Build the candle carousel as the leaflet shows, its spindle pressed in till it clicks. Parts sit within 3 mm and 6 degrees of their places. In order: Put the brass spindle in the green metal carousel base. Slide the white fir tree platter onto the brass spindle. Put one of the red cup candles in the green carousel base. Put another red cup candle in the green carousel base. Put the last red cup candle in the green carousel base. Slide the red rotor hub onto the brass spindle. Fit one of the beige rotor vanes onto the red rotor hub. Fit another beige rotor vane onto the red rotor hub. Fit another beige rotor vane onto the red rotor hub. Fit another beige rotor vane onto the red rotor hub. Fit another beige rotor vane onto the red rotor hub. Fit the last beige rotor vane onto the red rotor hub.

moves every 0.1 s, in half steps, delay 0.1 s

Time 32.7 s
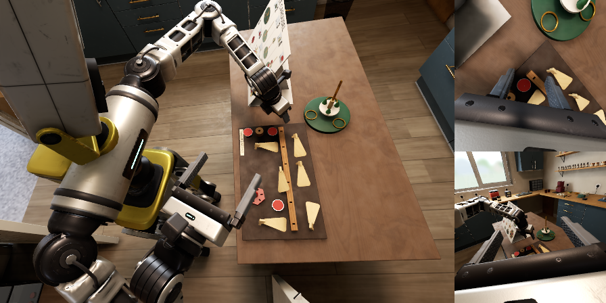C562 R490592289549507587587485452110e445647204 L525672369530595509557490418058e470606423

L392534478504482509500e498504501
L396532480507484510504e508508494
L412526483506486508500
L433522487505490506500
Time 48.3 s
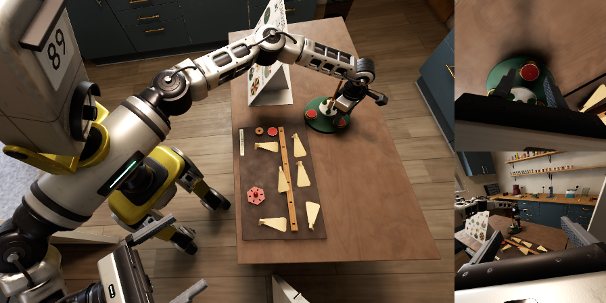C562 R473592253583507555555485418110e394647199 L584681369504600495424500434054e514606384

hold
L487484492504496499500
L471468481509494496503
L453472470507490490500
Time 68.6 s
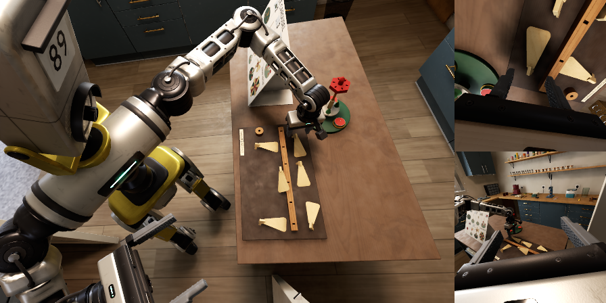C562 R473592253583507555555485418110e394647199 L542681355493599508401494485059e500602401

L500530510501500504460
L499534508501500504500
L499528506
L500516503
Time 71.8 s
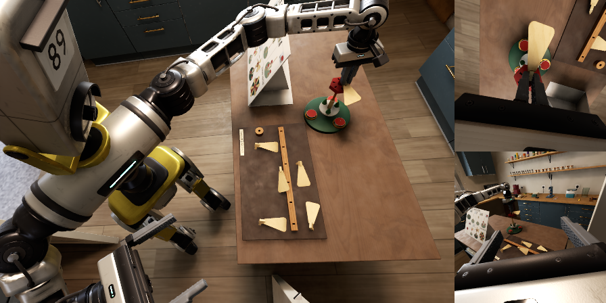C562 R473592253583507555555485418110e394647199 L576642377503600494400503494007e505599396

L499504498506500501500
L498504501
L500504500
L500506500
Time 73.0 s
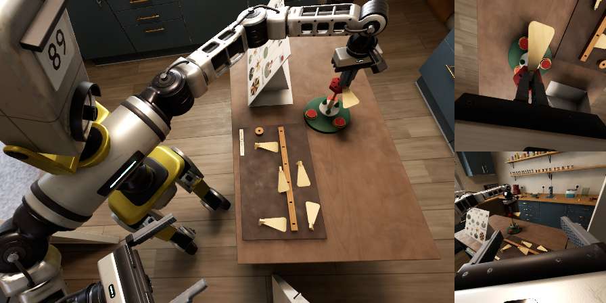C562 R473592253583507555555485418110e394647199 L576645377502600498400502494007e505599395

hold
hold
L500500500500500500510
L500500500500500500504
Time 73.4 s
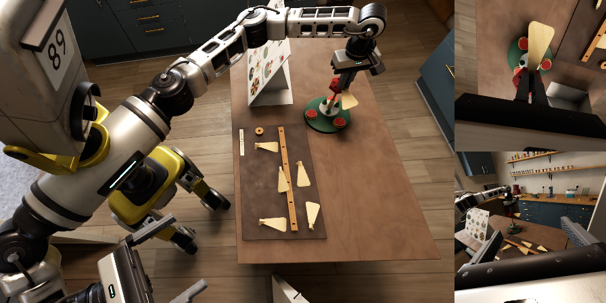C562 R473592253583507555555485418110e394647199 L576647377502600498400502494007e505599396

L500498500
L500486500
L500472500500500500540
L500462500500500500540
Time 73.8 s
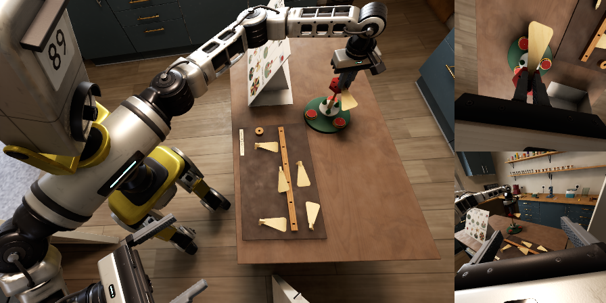C562 R473592253583507555555485418110e394647199 L576645377502600498400502494011e505599396

L500458500500500500536
L500472500
hold
hold
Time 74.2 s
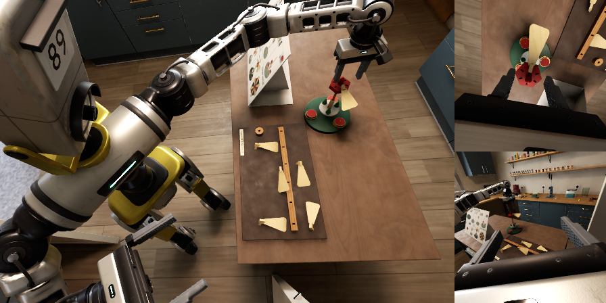C562 R473592253583507555555485418110e394647199 L576638377503600498400502494055e506598395

hold
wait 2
L488504474501498492500
L475506446501494482503
L463510427502492476500
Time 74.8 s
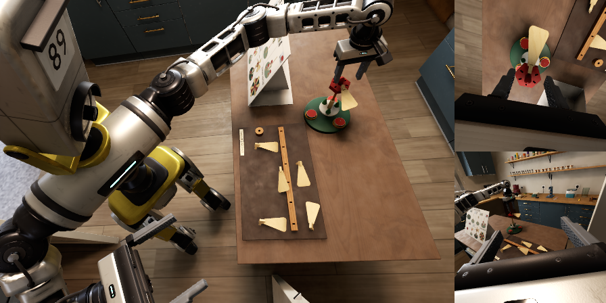C562 R473592253583507555555485418110e394647199 L575638374505600499400505493055e505598396

L456518413500492477500
L449534408496494491500
L449548411490494507500
L450560415485494524500
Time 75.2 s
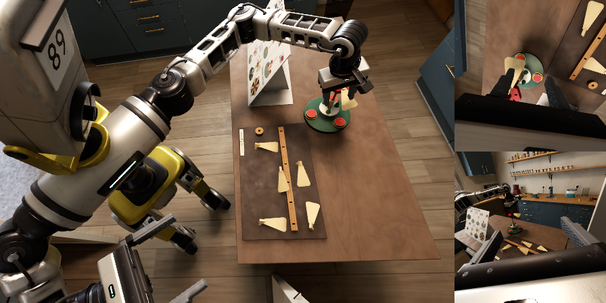C562 R473592253583507555555485418110e394647199 L566643356519598500403519488058e499599401

L449568421480494537500
L449576425478494544500
L452578429477496547500
L456584438477496550500e541514457
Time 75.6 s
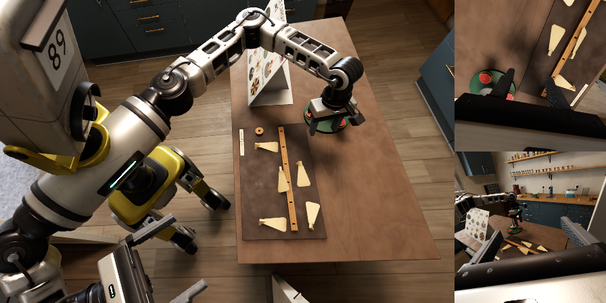C562 R473592253583507555555485418110e394647199 L554658339495599487402492482058e505601396

L463586450479496548500e537516455
L479576471485498536500
L490562490490500523500
L496536501494500512500
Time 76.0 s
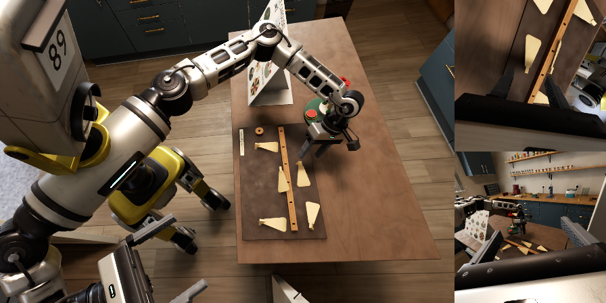C562 R473592253583507555555485418110e394647199 L546676328462589473411457483058e513605386

hold
hold
hold
L494514499501500502463
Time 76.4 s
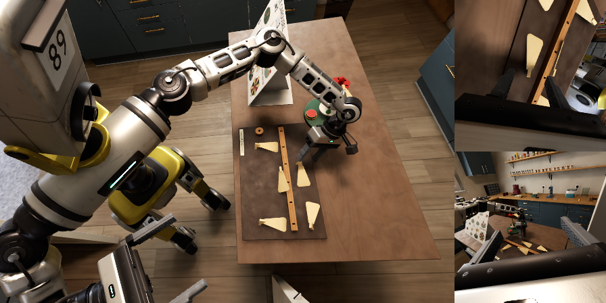C562 R473592253583507555555485418110e394647199 L546680328458586470414452485058e515607383

L486528498502500503461
L485530496
L488524494
L492514496
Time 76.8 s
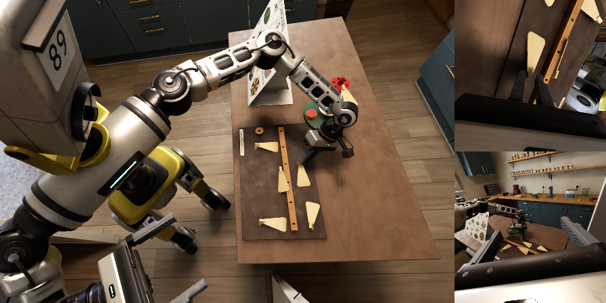C562 R473592253583507555555485418110e394647199 L544685327456585471414451484019e515608383

L496506498
hold
hold
L500500500502500499481
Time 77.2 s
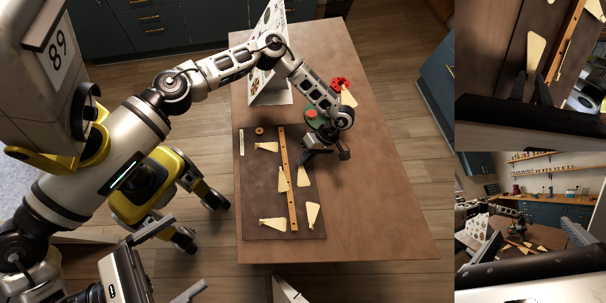C562 R473592253583507555555485418110e394647199 L542687327456585471414451484019e515609383

hold
hold
hold
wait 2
L503472500502496499500
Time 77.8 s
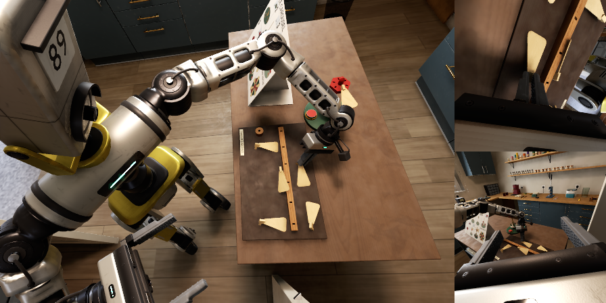C562 R473592253583507555555485418110e394647199 L542687327457586472414451484007e515609383

L503440500506492495500
L504414502515480486500
L507396502523470480500
L509388506526462478500
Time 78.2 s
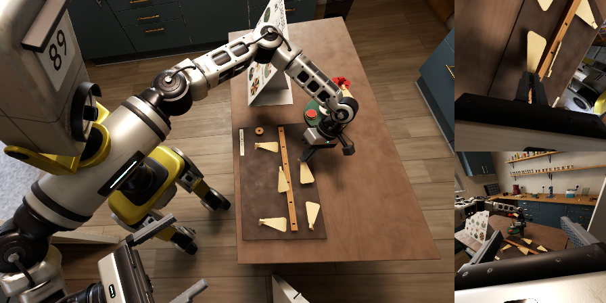C562 R473592253583507555555485418110e394647199 L543675327464589474413457474007e512605388

L511392512526454478500
L520410523520446480500
L525430534512440483500
L528448541506436485500
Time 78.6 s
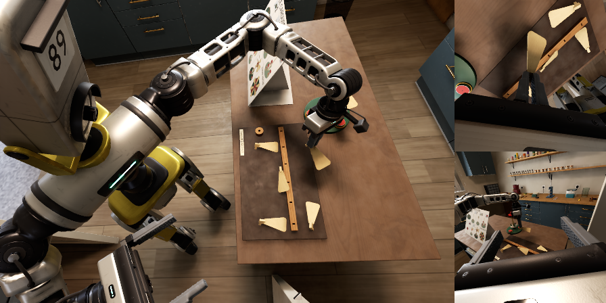C562 R473592253583507555555485418110e394647199 L546652330488598482423480439007e506600395

L531462545505434486500
L532468546502434486500
L530466547502434486500
L530466550505434486500
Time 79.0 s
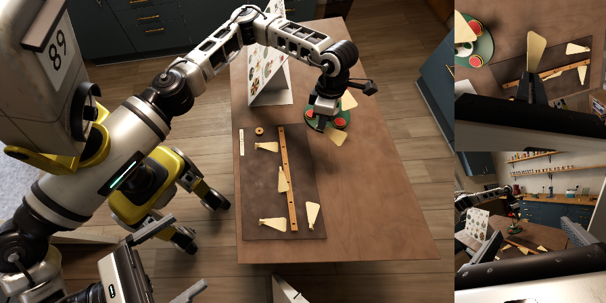C562 R473592253583507555555486418110e394647199 L553642340508599485461489409007e500599400

L530470550505434486500
L531474552503432488500
L529478553504432489500
L529480556507434490500
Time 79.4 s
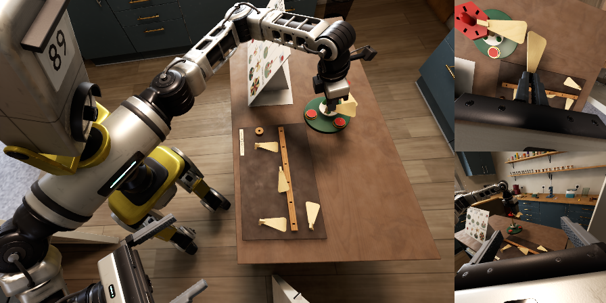C562 R473592253583507555555485418110e394647199 L559635351523597496510493401007e497599403

L527484557508434491500
L527488557508434494500
L526492558509434496500
L525498561510432497500
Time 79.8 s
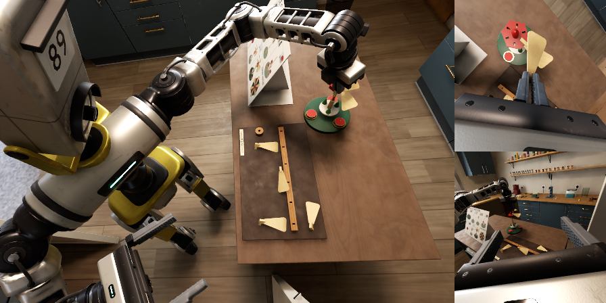C562 R473592253583507555555485418110e394647199 L566632364527595514558496418007e499599401

L524502559512432499500
L524504559512434499500
Re501500502 L524506559513434500500e529492471
L521510559513434500500
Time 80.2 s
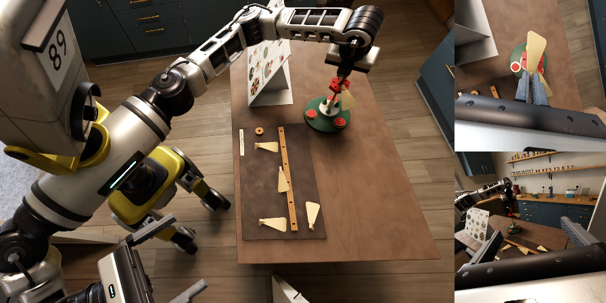C562 R473592253583507555555485418110e394647199 L571632377515593533591500458007e504599397

L519514553512438499500
L511538534512454499500
L505550516509474498500
L502538506504490499500
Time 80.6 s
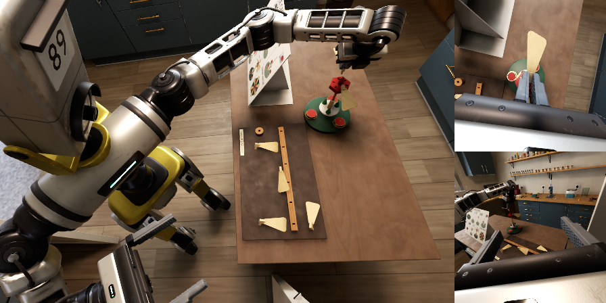C562 R473592253583507555555485418110e394647199 L575636388497590544600502502007e510598390

L500516500502498499500
hold
L500500500
hold
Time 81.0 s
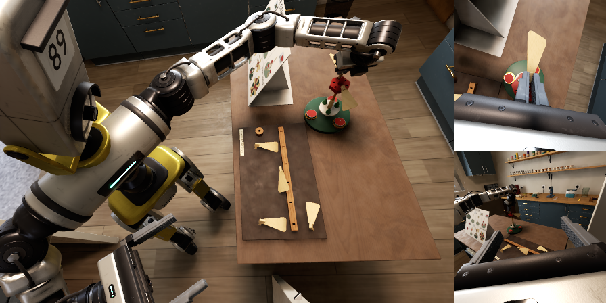C562 R473592253583507555555485418110e394647199 L575641388496589546600501507007e511599389

hold
L500502500
L500506500500502497500
L500506500
L498506501
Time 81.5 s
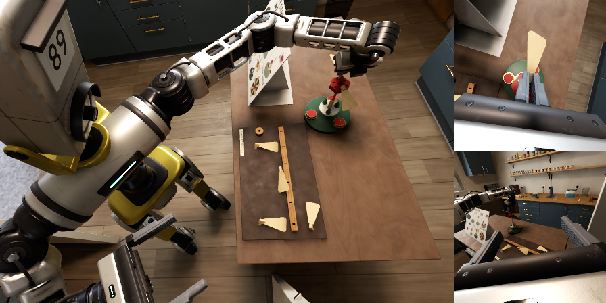C562 R473592253583507555555485418110e394647199 L575642389497589546600500506007e510599390

L500508500
L500508500
hold
hold
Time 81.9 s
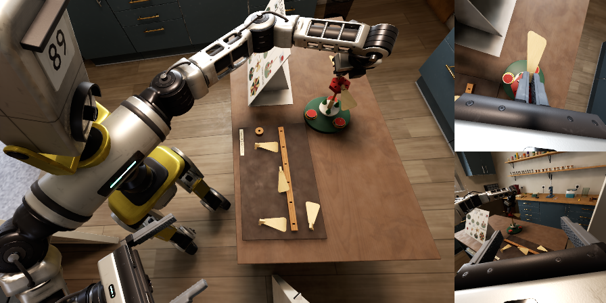C562 R473592253583507555555485418110e394647199 L575644389497589546600500506007e510599390

hold
L500508500
L500514500
L500512500
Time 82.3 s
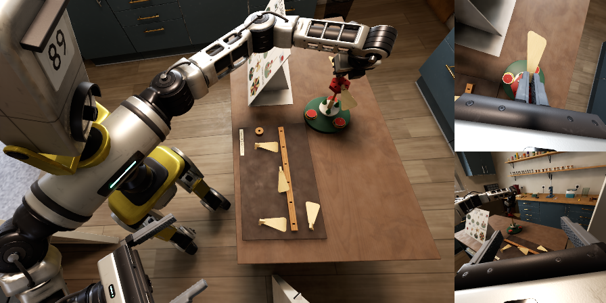C562 R473592253583507555555485418110e394647199 L575645389497589546600500506007e510599390

L500504500
hold
hold
L500500500500500500510
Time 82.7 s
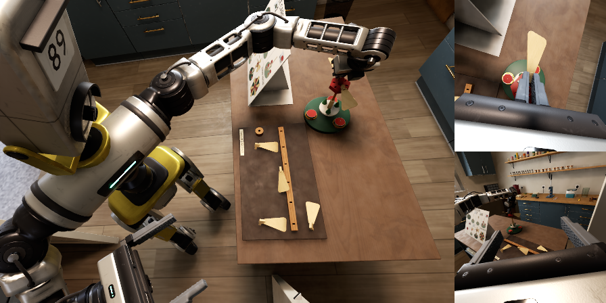C562 R473592253583507555555485418110e394647199 L575646389497589546600500506007e510600390

L500500500500500500504
L500494500
L499482496
L501468492502500499540
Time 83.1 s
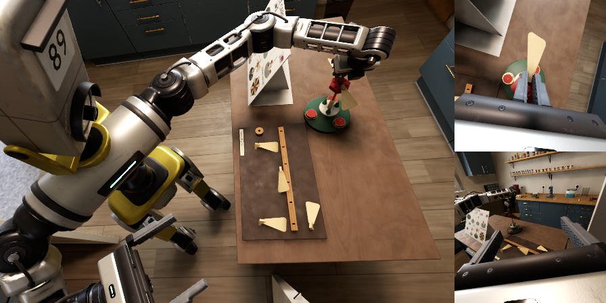C562 R473592253583507555555485418110e394647199 L575645389497589546600500506011e510600390

L502458489502500499540
L501464492500500500527
L499482496
hold
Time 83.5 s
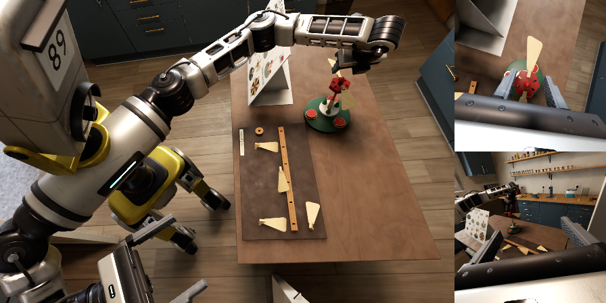C562 R473592253583507555555485418110e394647199 L575637387498589546600499506051e511598389

hold
hold
hold
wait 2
L486490491493512498500
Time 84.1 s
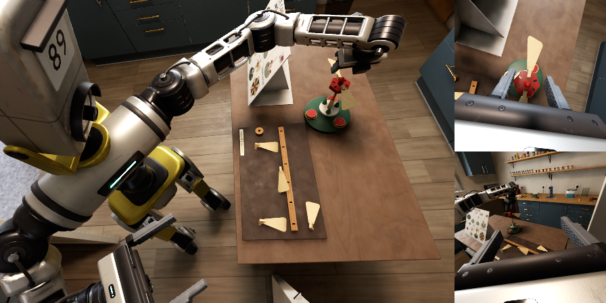C562 R473592253583507555555485418110e394647199 L575637387498588547600499506055e511598389

L466482481485528496500
L441496474481540494500
L422518466480548493503
L409534458480552493500
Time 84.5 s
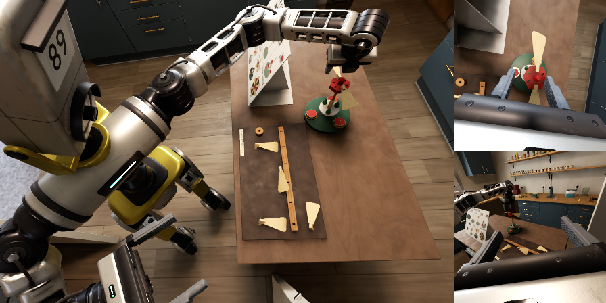C562 R473592253583507555555485418110e394647199 L568635383509592538599496487055e503599398

L404540454478556494500e395518563
L404548454478560494500e391522554
L405558453477560492500e385520543
L407564455477560492500e381524531
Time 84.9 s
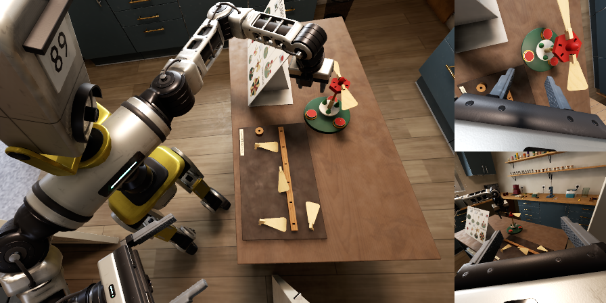C562 R473592253583507555555486418110e395648198 L548644373526595516585485449058e480603412

L409568455478560494500
L413574457478560494500
L415578459478560494500e394518502
L417580459477560492500e412500496
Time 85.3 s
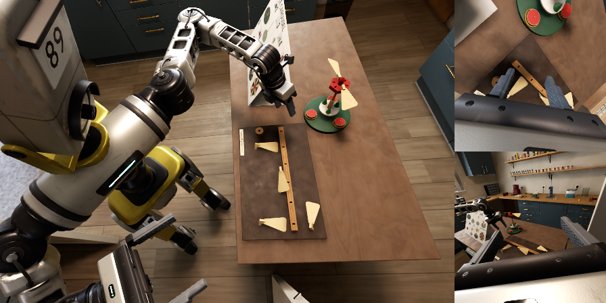C562 R473592253583507555555485418110e393647199 L528659364532594487553470420058e455607418

L417578459478558491500e443458497
L425568466482550493500e481438502
L439556475485540496500e510446503
L462536486490526497500e517464502
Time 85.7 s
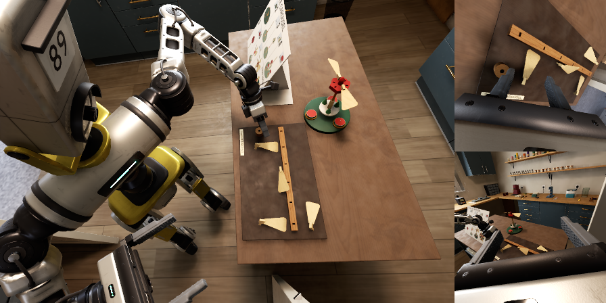C562 R473592253583507555555486418110e394647199 L510676355526588460514455412058e442600417

L485514496
hold
hold
L500516493500502500464e524496502
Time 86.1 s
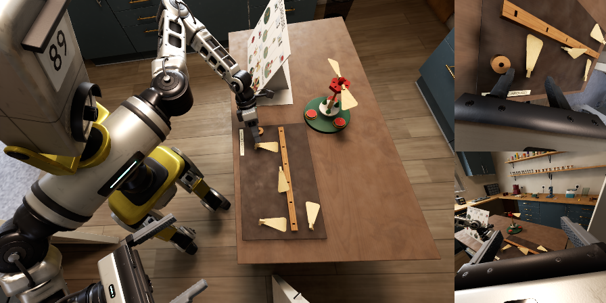C562 R473592253583507555555485418110e394647199 L505680353522586453503451413058e444596417

L496530485500502500461e542494503
L499530486e543502501
L503524488e528512501
L503514490
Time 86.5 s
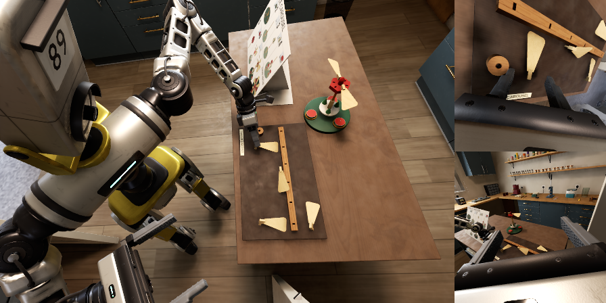C562 R473592253583507555555485418110e394647199 L505685351521586453502451413058e451596418

L502506496
hold
hold
L500500500500500500481
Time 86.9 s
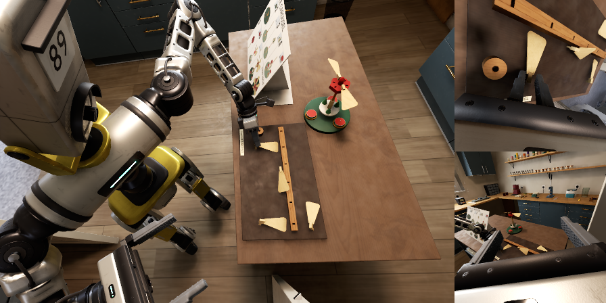C562 R473592253583507555555485418110e394647199 L505687350522586453502451413019e453598418

hold
hold
hold
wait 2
L500478500
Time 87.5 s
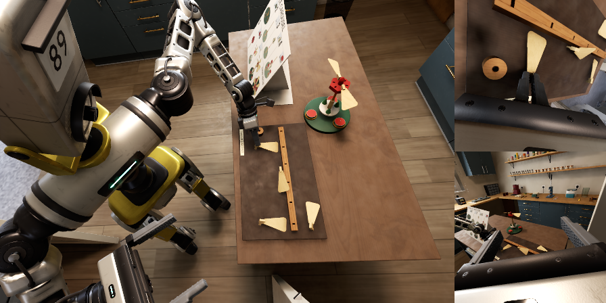C562 R473592253583507555555485418110e394647199 L505687350521586453502451413007e453598418

L505454504503498500500
L524438512510494500500
L547426523517488500500
L564420532523484500500e507490500
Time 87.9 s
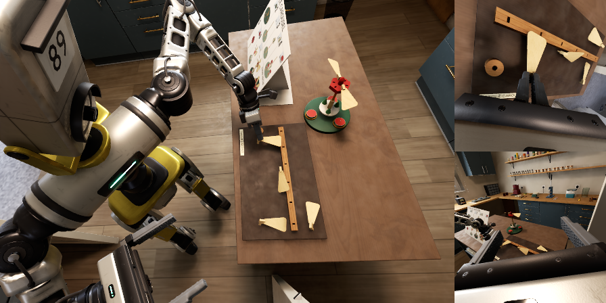C562 R473592253583507555555485418110e394647199 L509676352523588458505456410007e450594418

L572416536526482501500
L577416537527480500500
L579416539527480500500
L579418539526482498500
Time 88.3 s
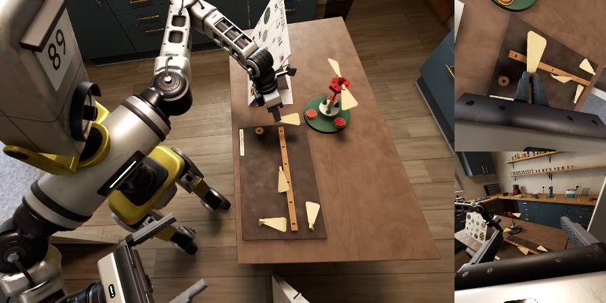C562 R473592253583507555555485418110e394647199 L525657360527594480518475405007e455591417

L579420539526482498500e568506491
L583422541523480498500
L587424540519482496500
L590430540516482495500
